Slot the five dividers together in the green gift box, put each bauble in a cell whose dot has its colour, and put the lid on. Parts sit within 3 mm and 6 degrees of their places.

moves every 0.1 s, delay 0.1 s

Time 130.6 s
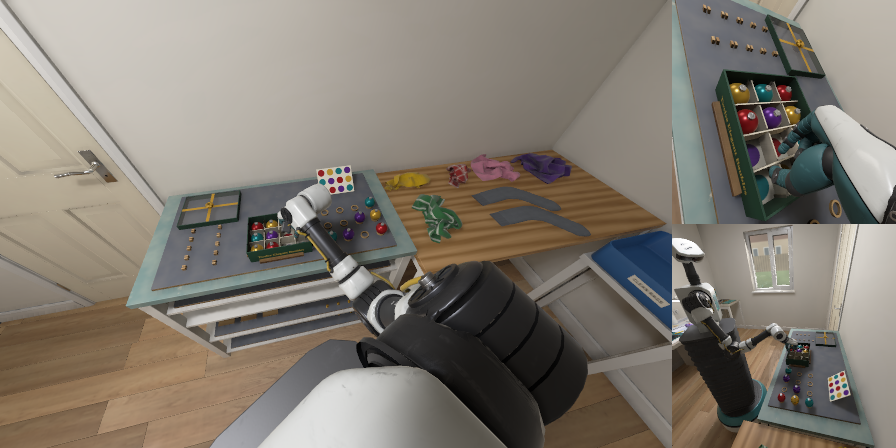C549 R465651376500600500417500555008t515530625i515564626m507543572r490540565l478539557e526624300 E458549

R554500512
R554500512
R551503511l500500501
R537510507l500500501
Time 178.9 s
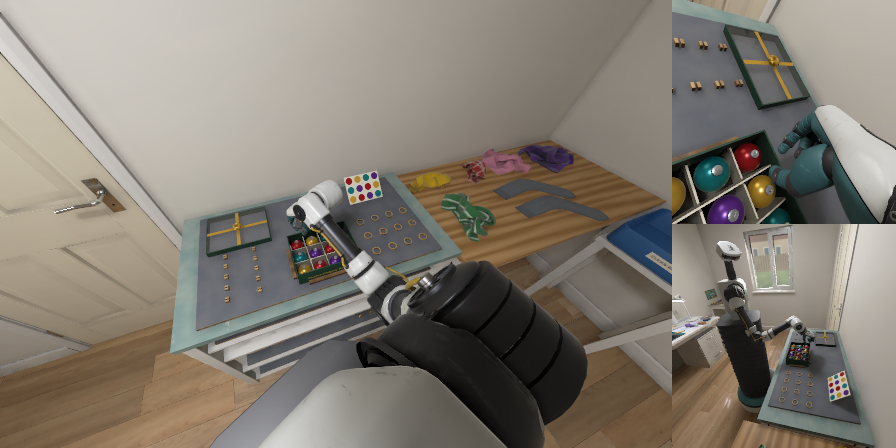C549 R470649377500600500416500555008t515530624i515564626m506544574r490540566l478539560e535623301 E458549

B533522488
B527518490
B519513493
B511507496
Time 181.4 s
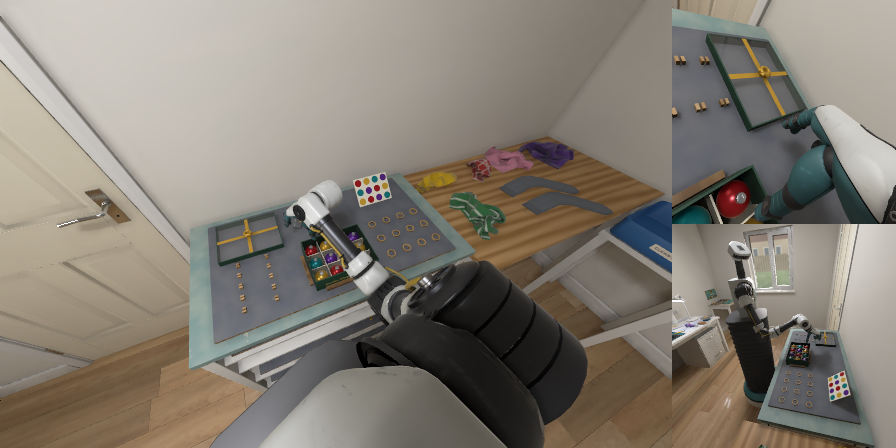C549 R469649377500600500416500555096t515488623i523603625m507605626r490540566l478539560e532623302 E458549

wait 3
R491499500500504500500t500512502i500494501m500493500
R482500502500508500500t500517501i500489500m500488499
R470502504500513500500t500516501
R462503505500517500500t500511500i500495498m500488500
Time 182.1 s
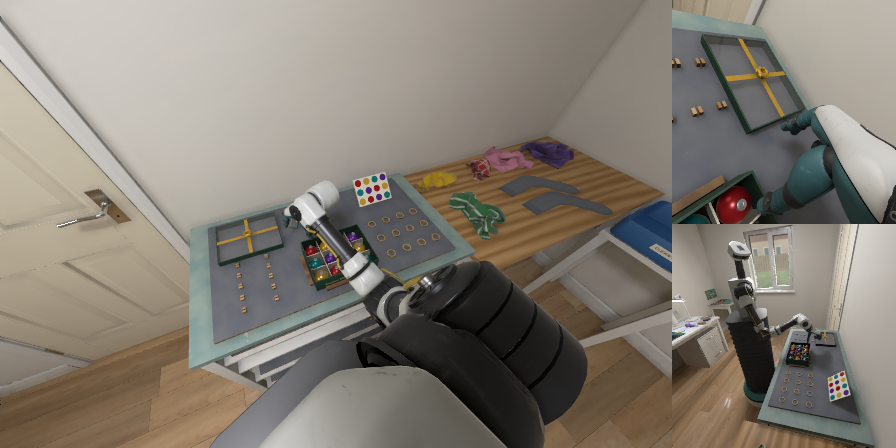C549 R466649377500600500419500559086t515498624i523597627m506600626r490540566l478539560e527624301 E458549

R456504506500519500500t500512500i500492499m500487500
R456503506501520499500t500507500i500488500m500488500
R457503507501520499500t500505500i500488500m500494500
R457503506501520500500t500503500i500495500m500495500
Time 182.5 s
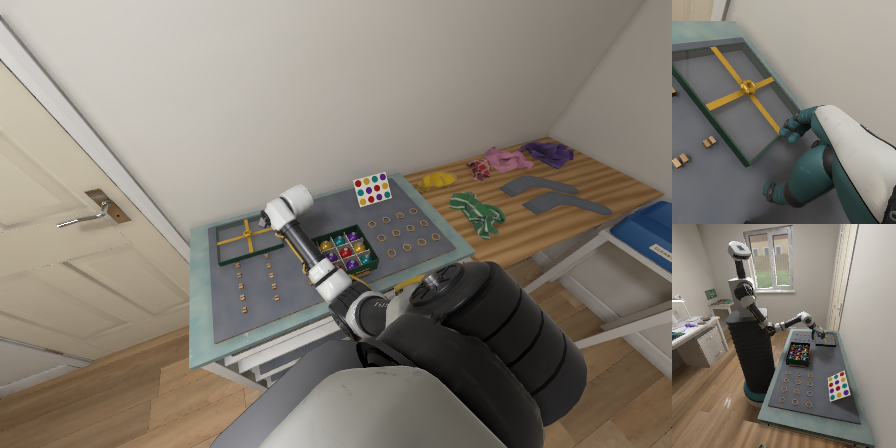C549 R452651380500600499435500576058t515512624i523585625m506584625r490540566l478539560e508622297 E458549

R457504506501520500500t500501500i501500500m500499500
R457504506501519500500t500506500i500498500m500497500r500500499l500500499
R457503506500519500500t500501500i500498500m500499500r500501500l501500500
R458503506500519500500t500506500i499495500m500496500r500500499l500500499
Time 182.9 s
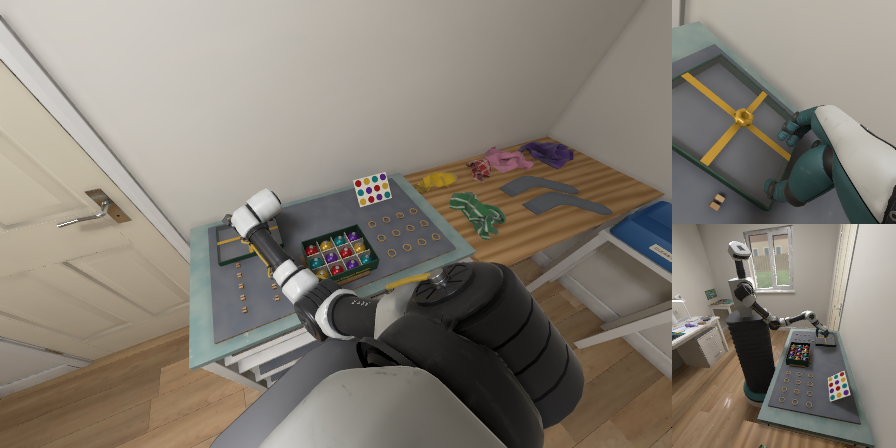C549 R435653383500600500457500590051t515515624i524580625m506580625r490540566l478539559e491615296 E458549

R462503505501519500500t500499500i500499500m500499500r500500501l500500501
R468505504501517500500i500501500
R477511502501512500500t500497500
R486516501i500501500
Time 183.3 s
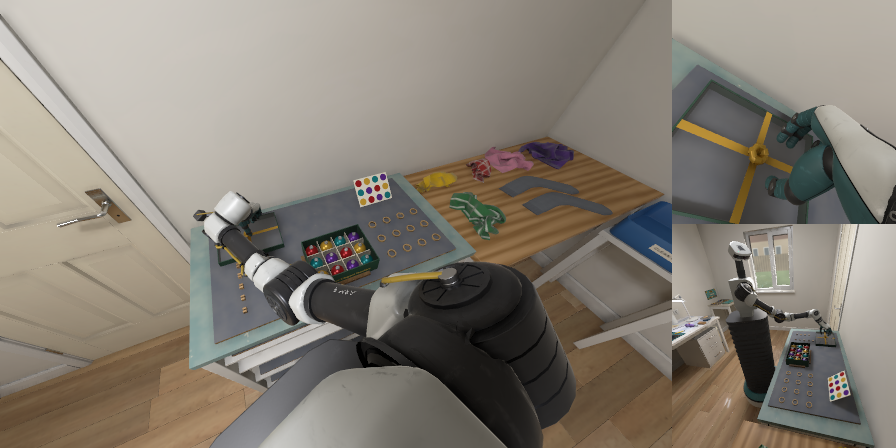C549 R421655386500600500479500598046t515517624i524577625m506578625r490540566l478539560e478603301 E458549

R495514499
hold
hold
hold
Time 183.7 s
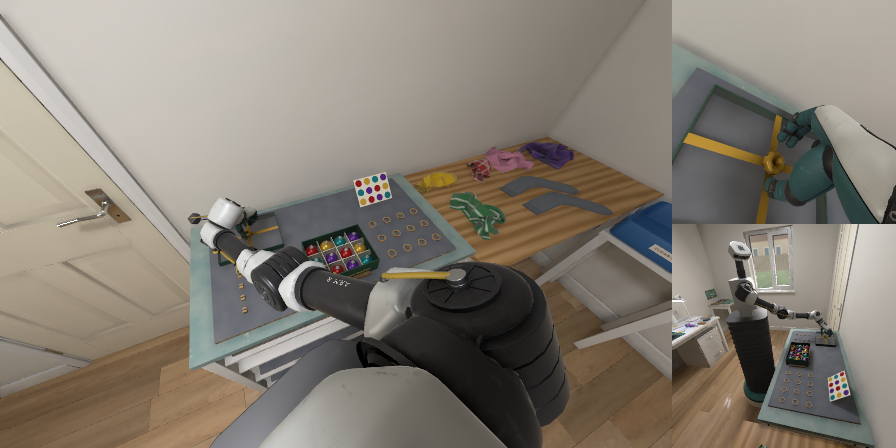C549 R417660387500600500485500599048t515515624i524578625m506578625r490540566l478539560e475597304 E458549

R500499498
hold
R500500498t500505500i500495500m500495500
R500504497
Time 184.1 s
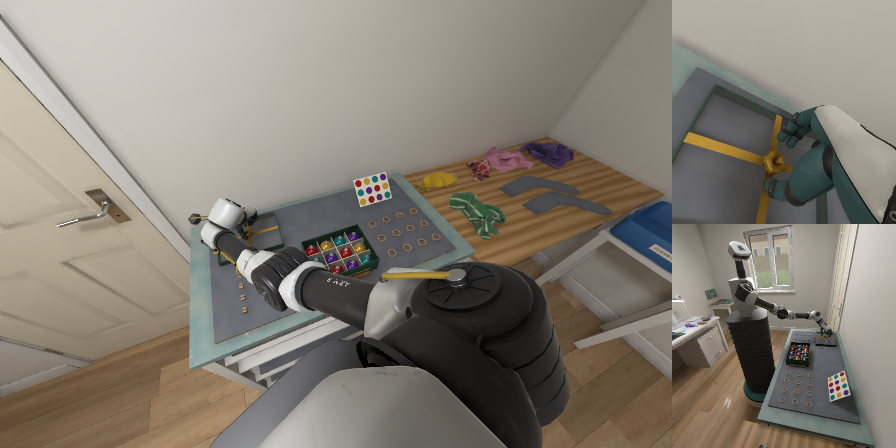C549 R417660386500600500484500599048t515515624i524578625m506578625r490540566l478539560e475597304 E458549

R500507497500499500500t500502500i500499500m500499500
R500509497t500506499i500498500m500498500r500500499l501500499
R500506499t500500499i501500500m501500500l501500500
Rt500504500i500497500m500497500l500500499
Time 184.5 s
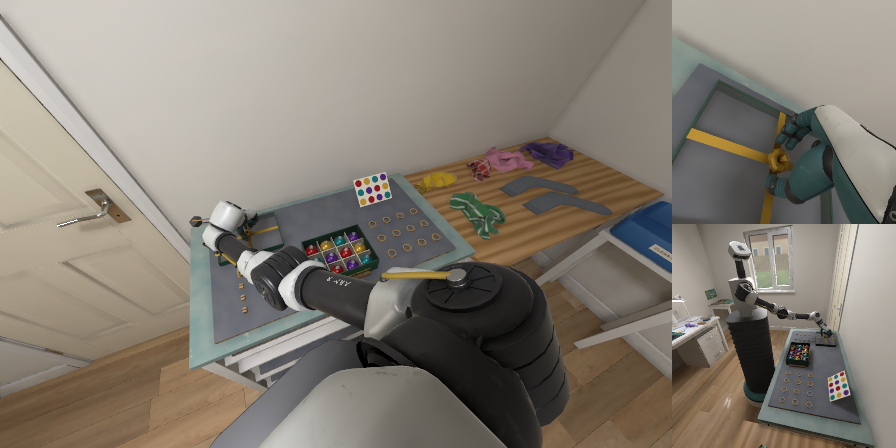C549 R417663386500600500484500599040t515520624i524575625m506575625r490540566l479539560e475596304 E458549

Rt500499500i500499500m500499500l500501500
Rl500501500
Rl500500501
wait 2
R501498498i500501500
hold
